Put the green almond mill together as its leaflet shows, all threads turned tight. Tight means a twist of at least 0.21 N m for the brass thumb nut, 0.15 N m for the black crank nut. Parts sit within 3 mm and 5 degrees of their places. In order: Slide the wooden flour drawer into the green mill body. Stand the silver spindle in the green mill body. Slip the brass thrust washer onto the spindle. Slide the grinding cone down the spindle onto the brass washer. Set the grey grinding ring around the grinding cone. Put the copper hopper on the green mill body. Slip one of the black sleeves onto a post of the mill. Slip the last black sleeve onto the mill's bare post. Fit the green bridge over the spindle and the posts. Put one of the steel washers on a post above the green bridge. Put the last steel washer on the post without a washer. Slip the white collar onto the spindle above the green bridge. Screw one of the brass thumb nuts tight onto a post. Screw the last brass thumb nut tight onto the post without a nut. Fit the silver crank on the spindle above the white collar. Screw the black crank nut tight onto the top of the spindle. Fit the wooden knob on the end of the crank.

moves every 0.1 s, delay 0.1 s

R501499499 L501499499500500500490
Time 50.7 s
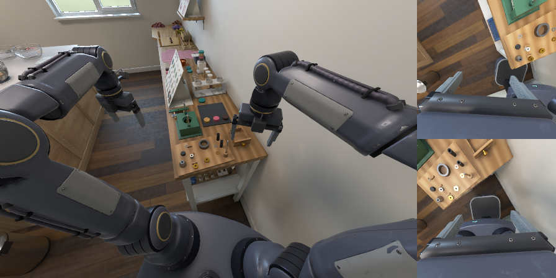C549 R535591325500600500596500474110e568532254 L421596355500600500596501474110e427535276

R505499495 L507500500500502500500
R513500490500502500500 L516502502500506500500
R524502482500504500500 L530507505500512500500
R535505475500506500500 L543514508500519500500
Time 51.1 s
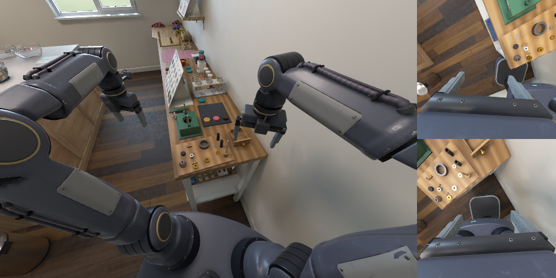C549 R539591322500600500596500472110e570532252 L426597355500600500595500468100e427535277

R540507470500507500500 L551518510500524500500
R543508468500508500500 L555520511500528500500
R539507471500507500500 L555520511501531500500
R532506476500506500500 L554520511501533499500
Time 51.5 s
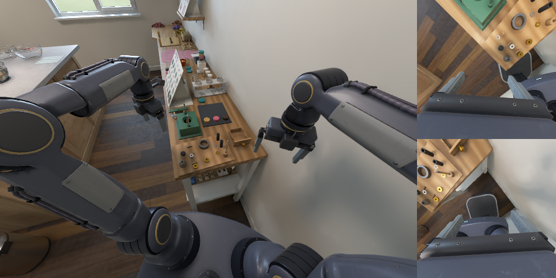C549 R555594310500600500593500462110e577533237 L446605360499600500577501437100e428536283

R524504481500504500500 L555520511500535499500
R516503487 L553519512500535500500
R509501493499501499500 L553520512500537500500
R504500497 L553520511500537499500
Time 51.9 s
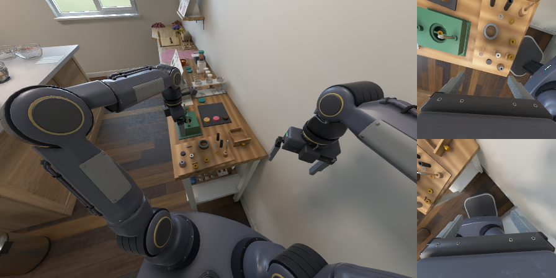C549 R564596303500600500591501458110e581535227 L470614365499600500536500407100e432538296

L554520511500538499500
L554520511501538500500
L554520511501538500500
L553520511500537499500
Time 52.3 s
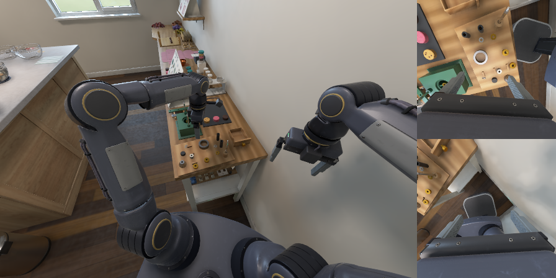C549 R564596303500600499590499457110e581535227 L493622369499600500481500402100e441544311

L554520511500537499500
L553520511500536500500
L554520511501535500500
L554521512501533499500
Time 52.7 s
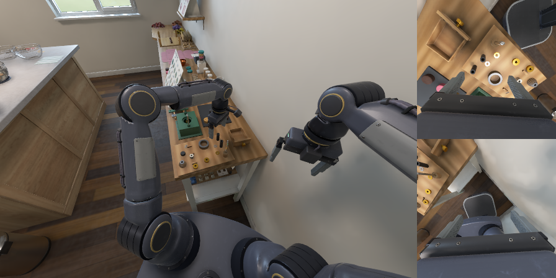C549 R564596303500600500590499457110e581535227 L513630373500600500438499421100e454554325

L554520511500531499500
L552520511500528500500
L548519510501523500500
L538517508501517499500
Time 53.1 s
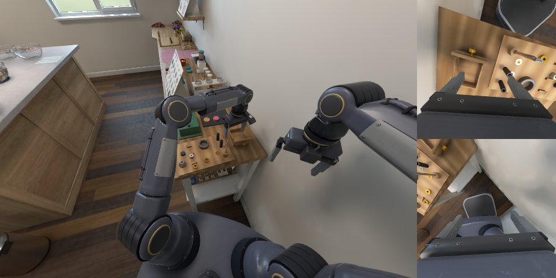C550 R564596303500600500590499457110e581535227 L538640378499600499408499461100e473568334

L527514506501512499500
L517512504501507499500
L508508502500503500500
L502503500500501500500
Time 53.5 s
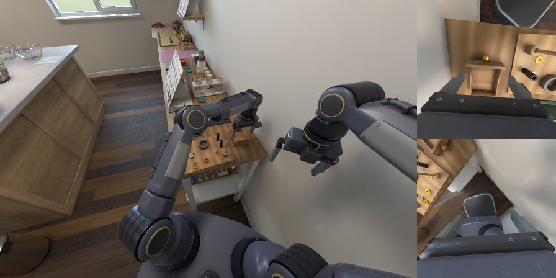C550 R564596303500600500590500457110e581535227 L549646380500600500403500475100e485577335

hold
hold
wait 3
R498499498 L498499499
hold
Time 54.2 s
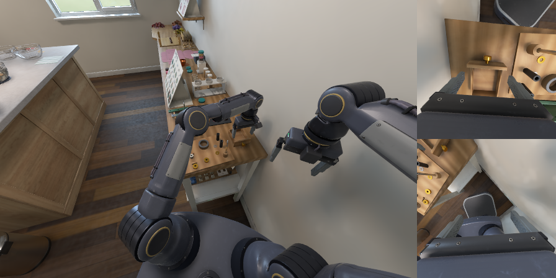C550 R564596303500600499590500457110e581535227 L549646380500600500403500476100e486578335

hold
R499499499 L499499499
hold
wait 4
L500508499
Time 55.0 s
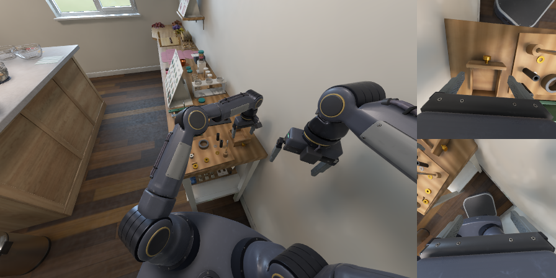C550 R564596302500600499590500457110e581535226 L549646380500600500403500476100e485578335

L500516499500500499500
L500522499
L499521500
L499522499
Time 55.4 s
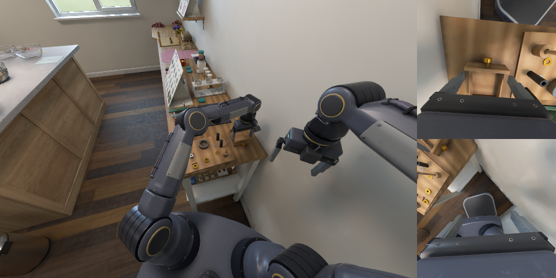C550 R564596302500600499590500457110e581535226 L549653380500600500403500476100e485580336

L499520499
L499512499
hold
hold
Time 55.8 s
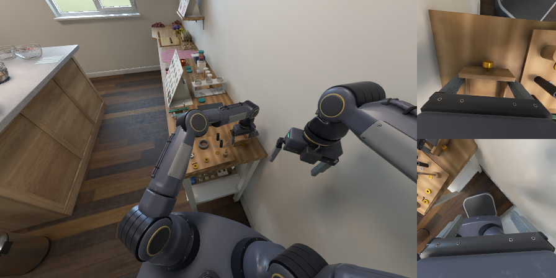C550 R564596302500600499590500457110e581535226 L549660380500600500403500476100e485583338

L499499499500500500493
hold
hold
L500499499500500500493
hold
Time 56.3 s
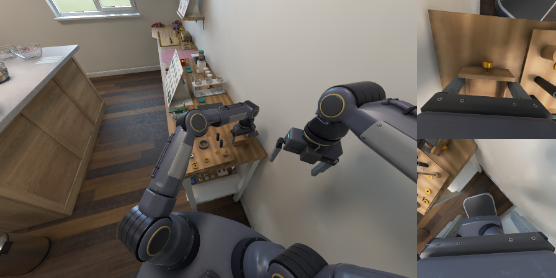C550 R564596302500600499590500457110e581535226 L549660380500600500403500476093e485583338

L499499499501500500493
hold
L499499500500500500500
hold
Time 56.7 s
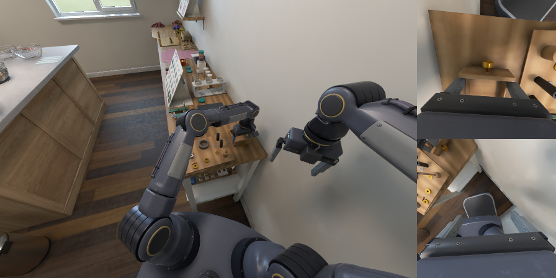C550 R564596302500600499590500457110e581535226 L549660380500600500403500476088e485583338

hold
hold
L499488499
L498476499500499500500
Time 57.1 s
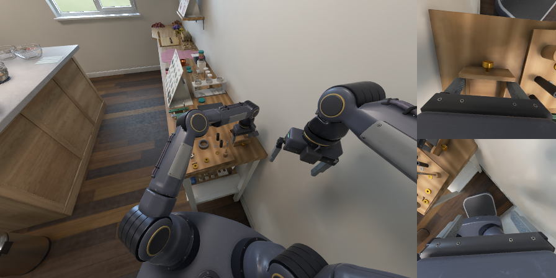C550 R564596302500600499590500457110e581535226 L549660380500600500403500476088e486583338

L494466500500496500500
L489464501500492500500e490485496
L482467502500487500500e484485498
L475473503500482500500
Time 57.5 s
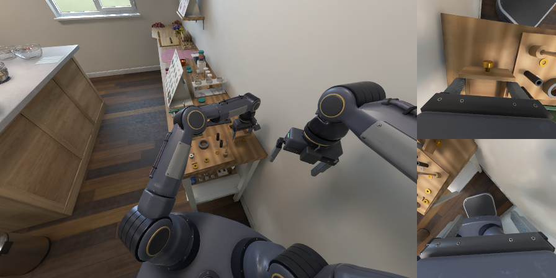C550 R564596302500600499590500457110e581535226 L547648381500600500405500470088e483578336

L467477505500473500500
L463478506500467500500
L460478506500462500500
L461479506500461500500
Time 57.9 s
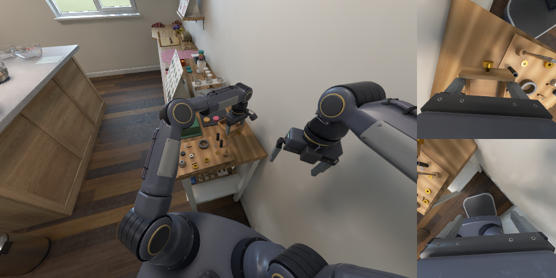C550 R564596302500600499590500457110e581535226 L535638383501600500422501438088e473570335

L463481505500461501500
L465482505500461501500
L466482505500460500500
L467482504500461500500
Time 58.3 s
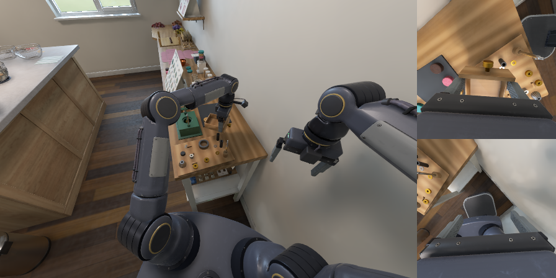C550 R564596302500600499590500457110e581535226 L519630386500600500468500405088e464562331

L467482504500460500500
L469483504500460500500
L469483505500460500500
L470484505500461501500
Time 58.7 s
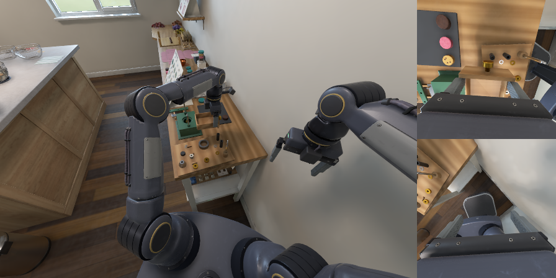C550 R564596303500600499590500457110e581535226 L506623389501600500525500403088e458556327

L470484504500461501500
L470484504500460500500
L470484504500460500500
L471487504500461500500
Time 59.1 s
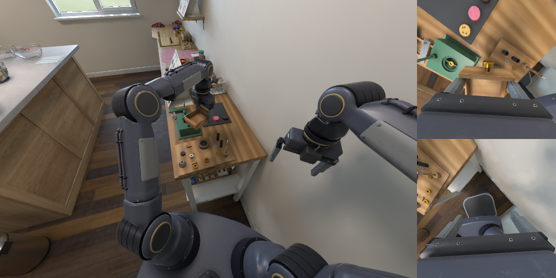C550 R564596303500600499590500457110e581535226 L493617391500600500574500433088e454552323

L470489504500460501500
L470493504500461500500
L470496504500460500500
L470498504500460500500
